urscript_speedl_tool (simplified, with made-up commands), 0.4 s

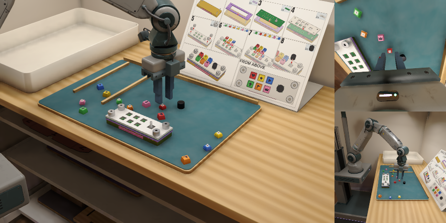R -12 597 1071, 0 100 0, 74 0 67, 26. Camera 1428, 0 52 86, 100 0 0

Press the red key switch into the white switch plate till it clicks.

speedl(in_tool([-0.001, -0.002, 0.024, 0.01, 0.02, -0.02]), a=5)
rq_move(219)
